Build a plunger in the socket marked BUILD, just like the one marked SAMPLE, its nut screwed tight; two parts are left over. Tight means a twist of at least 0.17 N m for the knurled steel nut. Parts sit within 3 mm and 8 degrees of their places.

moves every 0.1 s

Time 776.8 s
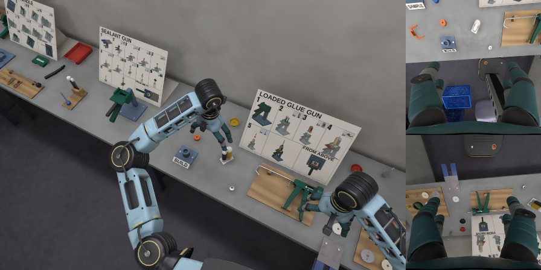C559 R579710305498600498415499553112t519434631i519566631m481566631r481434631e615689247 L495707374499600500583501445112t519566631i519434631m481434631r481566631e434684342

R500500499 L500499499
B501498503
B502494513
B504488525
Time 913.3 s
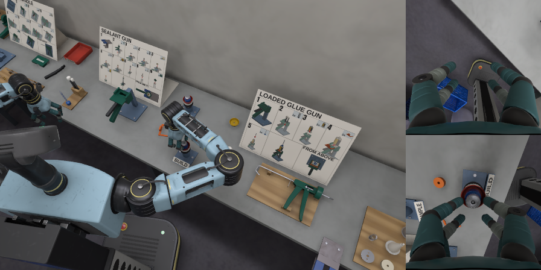C559 R460764401503600499477499403033t518476631i519524631m481524631r481476631e509704341 L319747425500600498598501520059t519537631i519462631m481463631r481537631e268688366

R501500488500430501500t500506500i500495500m500495500r500505500
R502500490500442500500t500510500
R502500493500457500500t500505500i500495500r500505500
R502500495500474500500t500499500i500495500m500495500r500505500
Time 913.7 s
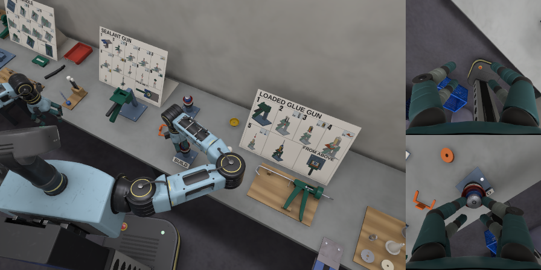C559 R460764398503600501545499411023t518482631i519521631m481520631r481480631e510704339 L319747425500600498598501520059t519537631i519462631m481463631r481537631e268688366

Ri500499500m500496500r500505500
Rt500501500i500499500m500499500r500501500
Rt500507499i500494498m500495498r500505498
Rt500511497i500487496m500490496r500510496
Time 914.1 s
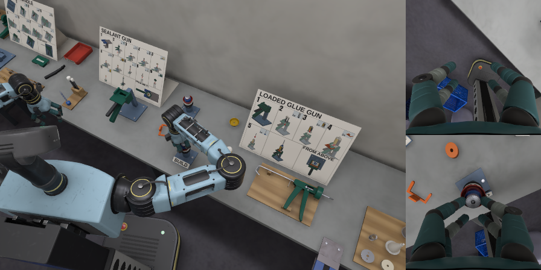C559 R460764397502600501555499416021t518481631i519519631m481516631r481484631e510704338 L319747425499600498598501520059t519537631i519462631m481463631r481537631e268688366

Rt500511496i500484493m500487494r500514494
Rm500490496
R500499499t500510496i500482493m500493497
R499499500500506500500i500483494m500496499r500504499
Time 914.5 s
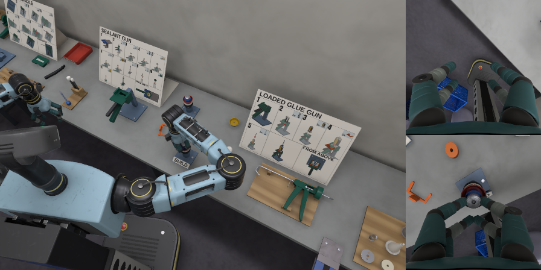C559 R460764397502600501554499416019t518483631i519518631m481507627r481494627e510704338 L319747425499600498598501520059t519537631i519462631m481463631r481537631e268688366

R499499501500515500500m500496499e498497505
R498499504500531500500
R497499507500549500500
R498499509500563500500
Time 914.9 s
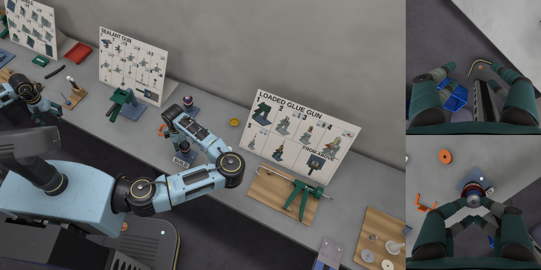C559 R460764399502600500527499404019t518483630i519518631m481507627r481494627e510704340 L319747425499600498598501520059t519537631i519462631m481463631r481537631e268688366

R500499511500570500500
R503499510500572499500
R505499510500573499500e498500505
R506499508500573499500e499499503
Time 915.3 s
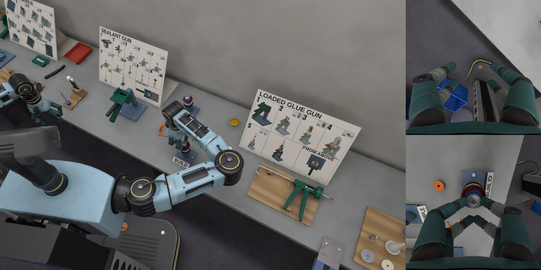C559 R461764403502600498449499414019t518483630i519518631m481507627r481494627e509705342 L319747425499600498598501520059t519537631i519462631m481463631r481537631e268688366

R508499507501573500500e499498502
R510499505501573500500
R511499503500573500500
R512499500500573500500
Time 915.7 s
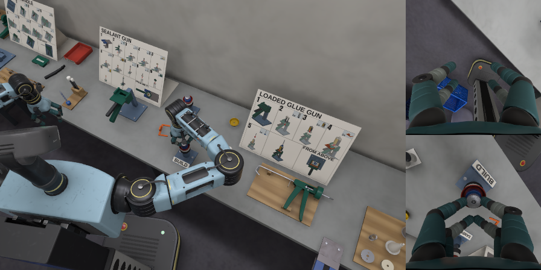C559 R464764404500600498404499471019t518483630i519518631m481507627r481494628e509704342 L319747425499600498598501520059t519537631i519462631m481463631r481537631e268688366

R511500498500573500500
R511499495500573500500
R510499493500573500500
R509499491500573500500e503497492
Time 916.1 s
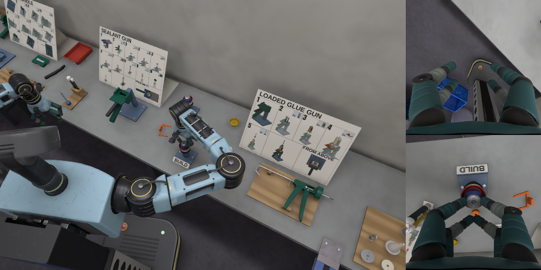C559 R468764403498600499421499561019t518483630i519518631m481507627r481494628e510705339 L319747425500600498598501520059t519537631i519462631m481463631r481537631e268688366

R507499490500573500500
R504499489500574500500
R502499487500574500500
R500499487500573500500
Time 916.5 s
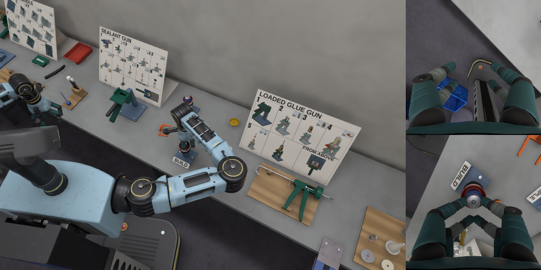C559 R469764399498600501493499600019t518483630i519518631m481507627r481494628e511704335 L319747425499600498598501520059t519537631i519462631m481463631r481537631e268688366

R498499488500573500500
R495500489500573501500
R493499490500573501500e500498499
R492499491500573501500
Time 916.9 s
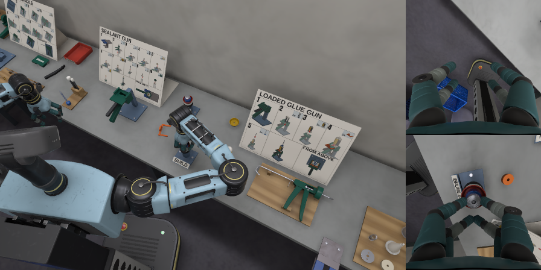C559 R467764396499600503570499571019t518483630i519518631m481507627r481494628e511705333 L319747425499600498598501520059t519537631i519462631m481463631r481537631e268688366

R491499493500573500500
R489499495500574500500
R488499498500574500500
R490499500500566500500t500505499i500491497m500498499r500502499
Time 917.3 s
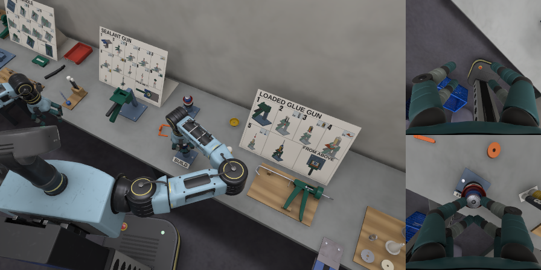C559 R464764395501600503600499495019t518483630i519518631m481507627r481494628e511705334 L319747425499600498598501520059t519537631i519462631m481463631r481537631e268688366

R492499501500551500500t500499500i500500499m500501500r500501500
Rt500498500i500502500m500502500r500498500
R499500499500503500500t500496500i500504500m500504500r500496500
R504500497500477500500t500494500i500506500m500510501r500488501e501496498
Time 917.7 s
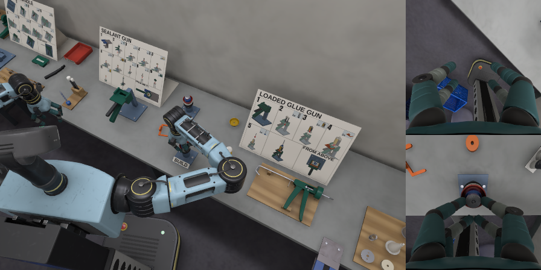C559 R462764396502600502589499455024t518480631i519520631m481509627r481492628e511706336 L319747425499600498598501520059t519537631i519462631m481463631r481537631e268688366

R508500497500453501500t500494500m500512502r500487502e502494495
R510499498500438501500t501497500i500502500m500511503r500488503
R512499500500430500500m500508502r500492502
R511498502500428500500m500505502
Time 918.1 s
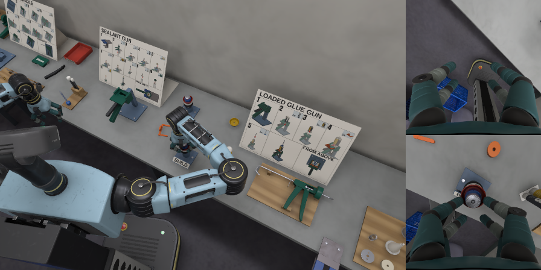C559 R465764395500600502599500514033t519475631i519524631m481521630r481479630e511704334 L319747425500600498598501520059t519537631i519462631m481463631r481537631e268688366

R510499505500427500500r500497501
R509499506500427500500
R507499508500427500500
R505499509500427500500
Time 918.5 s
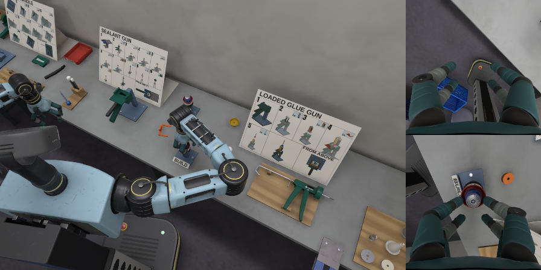C559 R468764396498600502555500583033t519475631i519524631m481524631r481477631e511705334 L319747425499600498598501520059t519537631i519462631m481463631r481537631e268688366

R503499510500427500500e498497508
R500499511500427500500
R498499511501427500500
R496499510500427500500
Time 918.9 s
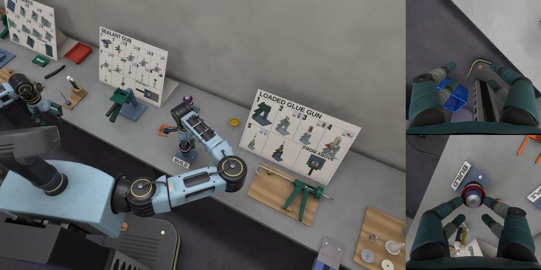C559 R469763399497600500485500599033t519475631i519524631m481524631r481476631e511704336 L319747425499600498598501520059t519537631i519462631m481463631r481537631e268688366

R494499508500427500500
R492499507500427500500
R490499505500427500500
R489499503500427500500e496498510
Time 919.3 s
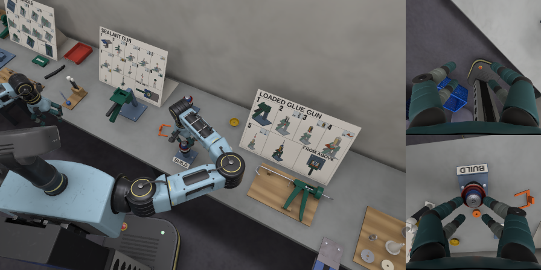C559 R468763403498600498411500545033t519475631i519524631m481524631r481476631e509705340 L319747425499600498598501520059t519537631i519462631m481463631r481537631e268688366

R489498501500427500500
R489498498500427500500
R489498496501427500500
R490499493500427500500
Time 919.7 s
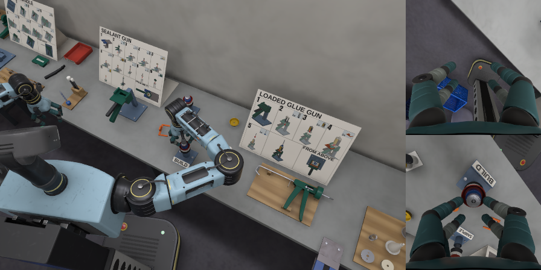C559 R464763404501600497407500463033t519475631i519524631m481524631r481476631e509704342 L319747425499600498598501520059t519537631i519462631m481463631r481537631e268688366

R491499491500427500500
R493499490500427500500
R495499489500427501500e502498496
R497499488500427501500e503497494
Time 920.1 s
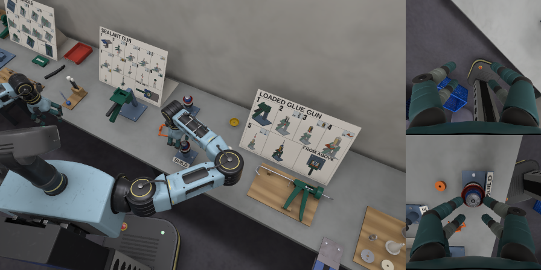C559 R461763402502600499466499406033t519475631i519524631m481524631r481476631e509705341 L319747425500600498598501520059t519537631i519462631m481463631r481537631e268688366

R500499487500427500500e503494494
R502499488500435500500e503497493
R503499491500449500500e503499493
R502499494500466500500e501499497
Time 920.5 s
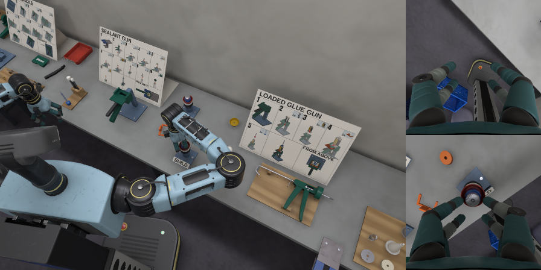C559 R460762398503600500540499408033t519475631i519524631m481524631r481476631e510703339 L319747425500600498598501520059t519537631i519462631m481463631r481537631e268688366

R501500496
hold
hold
hold
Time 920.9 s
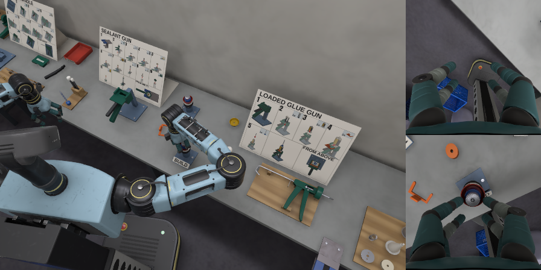C559 R460763397503600501554499416033t519475631i519524631m481524631r481476631e510703338 L319747425499600498598501520059t519537631i519462631m481463631r481537631e268688366

hold
R500499500500501500500t500505500i500495500m500495500r500505500
R500499500500503500500
R499499500500503500500t500505500i500495500m500495500r500505500
R499500500500504500500t500505500i500495500m500495500r500505500
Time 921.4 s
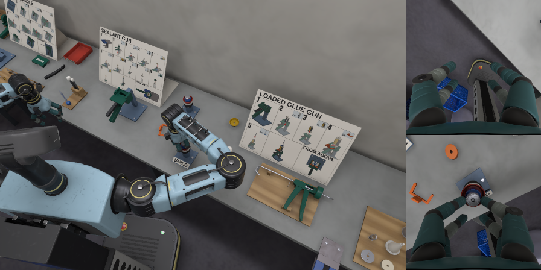C559 R460762398503600501551499414023t519481631i519519631m481519631r481481631e510703338 L319747425499600498598501520059t519537631i519462631m481463631r481537631e268688366

Rt500505500i500495500m500495500r500505500
R500500500500503500500t499500500i500499500m500495500r500505500
R500500500500505500500t500499500m500495500r500505500
R500500500500508500500m500495500r500505500
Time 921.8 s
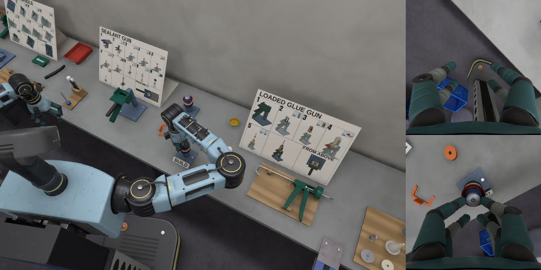C559 R460762398503600501547499412022t519481631i519519631m481513631r481487631e510703339 L319747425500600498598501520059t519537631i519462631m481463631r481537631e268688366

R499500501500513500500m500495500r500505500
R499500502500519500500m500495500r500505500
R499500504500528500500m500495500r500505500
R499499505500536500500m500495500r500505500
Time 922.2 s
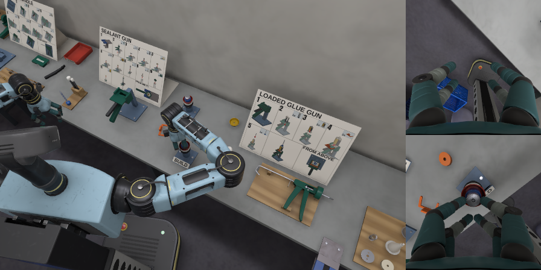C559 R460763399503600500524499403023t519480631i519519631m481508631r481492631e509704340 L319747425499600498598501520059t519537631i519462631m481463631r481537631e268688366

R499499507500547500500t500506498i500491497m500493497r500507497
R500499508501557500500t500516493i500476489m500479487r500521487
R502500509501563500500t500525488i500464479m500468476r500532476
R504500509500565500500t500525487i500463477m500467474r500533474e498499505
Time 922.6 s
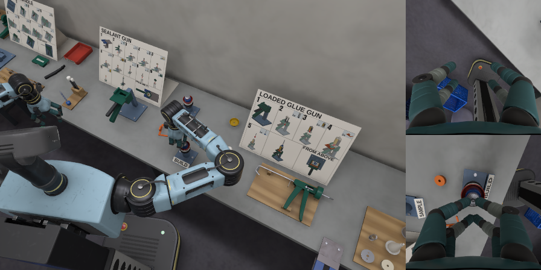C559 R461762402502600499461500408006t519488628i519511628m481505630r481495630e509704342 L319747425500600498598501520059t519537631i519462631m481463631r481537631e268688366

R505502508500566500500t500517491i500472483m500469477r500531477
R507502508500566500500t499518491i500471482m500469476r500531476
R509502506500567500500t499519490i500470481m500468475r500532475
R510502504500567500500i500469480m500467474r500533474
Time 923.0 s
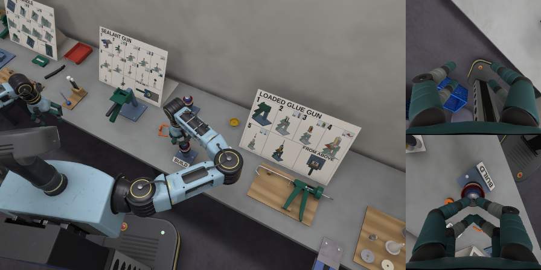C559 R463762404501600497408499460007t519488628i519511628m481505630r481495630e508704343 L319747425500600498598501520059t519537631i519462631m481463631r481537631e268688367

R511502502501567500500
R511502500501565500500
R510502498501557500500e502498495
R509502497500549500500
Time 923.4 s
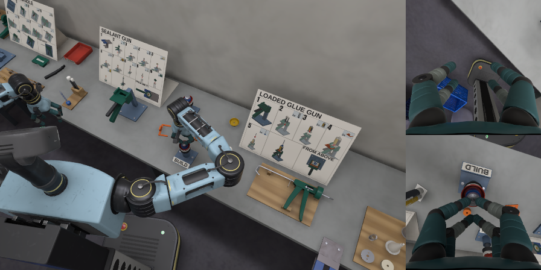C559 R467762404499600498405499530007t519488628i519511628m481505630r481495630e509705341 L319747425500600498598501520059t519537631i519462631m481463631r481537631e268688367

R507502497500543500500
R506502496500540500500
R506502495500540500500
R505502495500539500500
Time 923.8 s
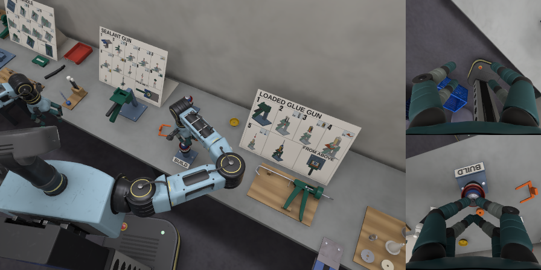C559 R468762402497600498429499571007t519488628i519511629m481505630r481495630e510704339 L319747425500600498598501520059t519537631i519462631m481463631r481537631e268688367

R505502494500539500500
R504502494500539499500
R503502493500539499500
R503502493500539499500
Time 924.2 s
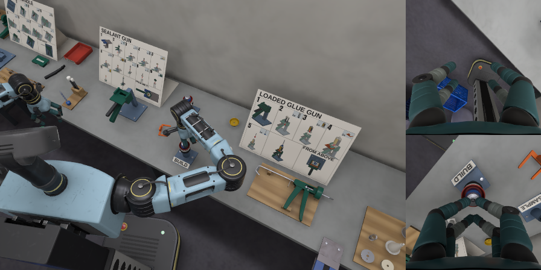C559 R469762400497600499467500594007t519488628i519511629m481505630r481495630e510704337 L319747425500600498598501520059t519537631i519462631m481463631r481537631e268688367

R503502493500539500500
R502502492500539500500
R501502492500539500500e502497495
R500502492500539500500
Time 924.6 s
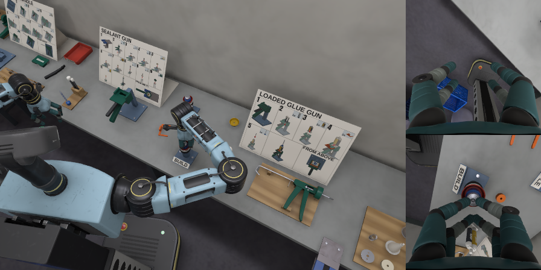C559 R469762399497600501506499600007t519488628i519511629m481505630r481495630e511704335 L319747425500600498598501520059t519537631i519462631m481463631r481537631e268688367

R499502492500539499500
R498502492500539499500
R498502493500539500500
R497502493500540500500
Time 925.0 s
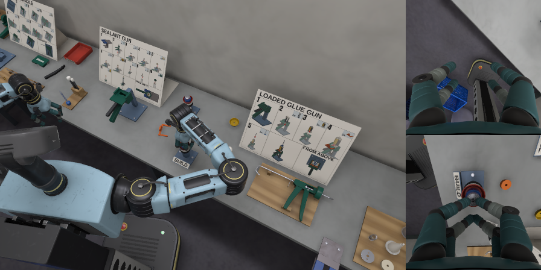C559 R468762396498600503554499584007t518488628i519511629m481505630r481495630e511704334 L319747425500600498598501520059t519537631i519462631m481463631r481537631e268688367

R496502494499540500500
R496502494499539500500
R496502495499539500500
R495502495500539500500
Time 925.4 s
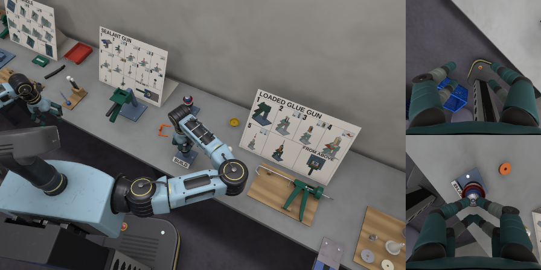C559 R466762395499600503585499552007t518488628i519511629m481505630r481495630e511704333 L319747425500600498598501520059t519537631i519462631m481463631r481537631e268688367

R495502496500539500500
R494502496500539500500
R494502497499540500500e500499503
R494502498499538500500
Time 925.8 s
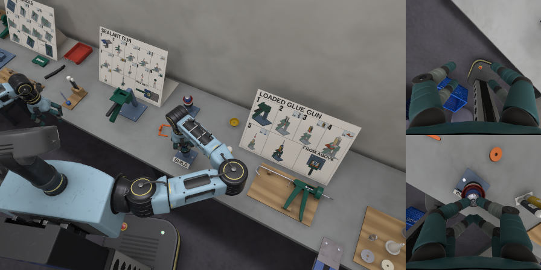C559 R464762395501600503600499509008t518488628i519512629m481505630r481495630e511705334 L319747425500600498598501520059t519537631i519462631m481463631r481537631e268688367

R495502498499531501500
R496502498500523501500
R497502498500517501500
R501500499500497500500
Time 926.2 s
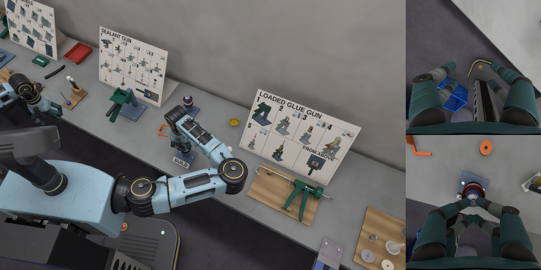C559 R463762395501600503599499484008t517488628i519512629m481505630r481495630e511704334 L319747425499600498598501520059t519537631i519462631m481463631r481537631e268688367

hold
hold
hold
hold
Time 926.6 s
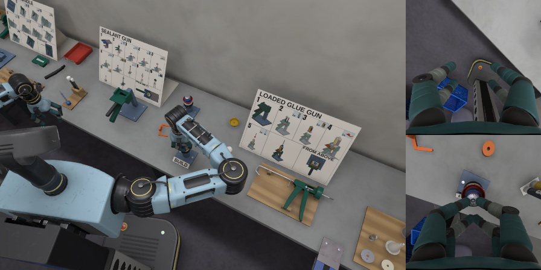C559 R464762395501600503600499492007t518488628i519511629m481505630r481495630e511704334 L319747425500600498598501520059t519537631i519462631m481463631r481537631e268688366

R500500499500503500500
R499501499500507500500
R499501499500509500500
R499501499500509500500
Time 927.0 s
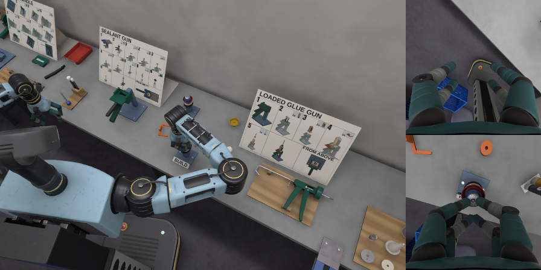C559 R463762395501600503599499485008t517488628i519512629m481505630r481495630e511704334 L319747425500600498598501520059t519537631i519462631m481463631r481537631e268688367

hold
R500501499500504500500
hold
hold
hold
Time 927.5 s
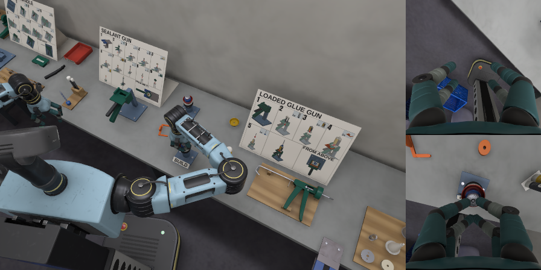C559 R463762395502600503598499482008t517488628i519512629m481505630r481495630e511705335 L319747425500600498598501520059t519537631i519462631m481463631r481537631e268688366

R501499499500497500500
R501498499500494500500m500467475r500533475
R501497499500494500500t501515493i500475486m500476483r500524483
Rt501504500i500491497m500495496r500505496
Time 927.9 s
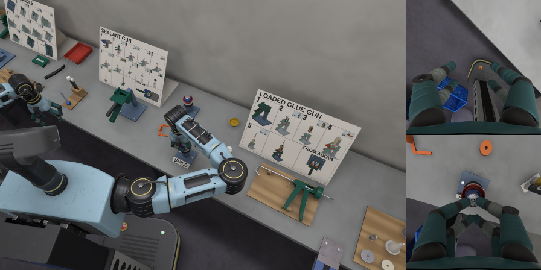C559 R463762395502600503599499487008t518488628i519511629m481505630r481495630e511705335 L319747425499600498598501520059t519537631i519462631m481463631r481537631e268688367

R500496499t501497503i500504502m500510501r500490501
R500495499t501495502i500506502m500511501r500489501
R500495499t501495502i500507502
R500494499t500497501i500504501
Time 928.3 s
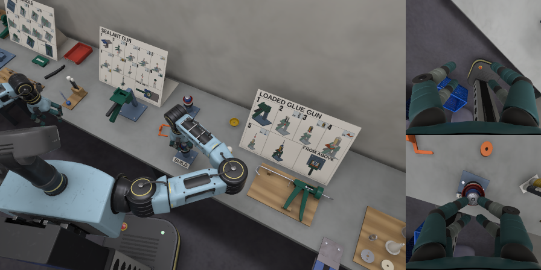C559 R463761395501600503599499488016t519484631i519515631m481514631r481486631e511704334 L319747425500600498598501520059t519537631i519462631m481463631r481537631e268688366

R501490499
R504485499t500501500
R516482500
R531482501t500495499i500505500m500506500r500494500
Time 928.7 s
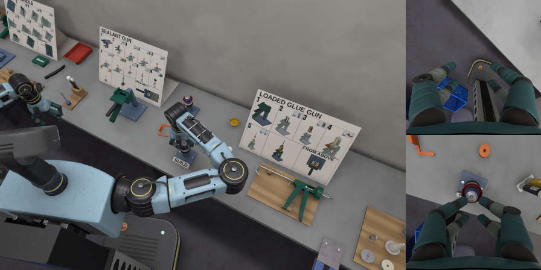C559 R465756395501600503599499488017t519483632i519517631m481516631r481484631e511703333 L319747425500600498598501520059t519537631i519462631m481463631r481537631e268688366

R546486503499500500500t500489499i500511500m500512500r500488500
R555490504t500489500
R561494504
R561496504500500500500
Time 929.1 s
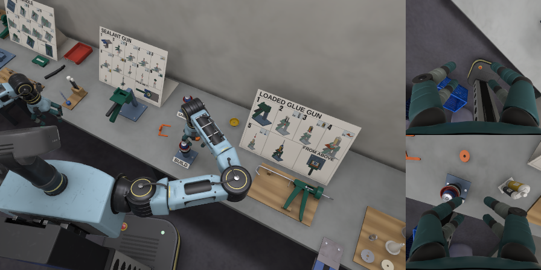C559 R482753396501600502599500488038t519473631i519527631m481527631r481473631e513701326 L319747425500600498598501520059t519537631i519462631m481463631r481537631e268688366

R556498503
R547499503
R536500502
R525500502
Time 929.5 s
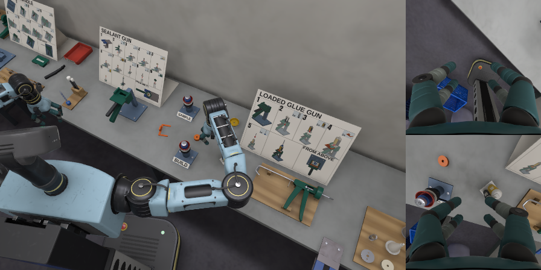C559 R497752397500600502599500488040t519472631i519528631m481528631r481472631e514700321 L319747425500600498598501520059t519537631i519462631m481463631r481537631e268688366

R514500500
hold
hold
hold
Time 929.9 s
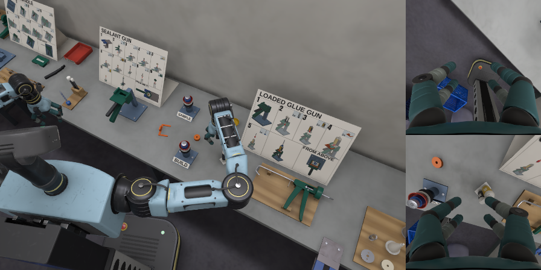C559 R502752397501600503599500488040t519472631i519528631m481528631r481472631e514700321 L319747425499600498598501520059t519537631i519462631m481463631r481537631e268688366

hold
hold
hold
hold
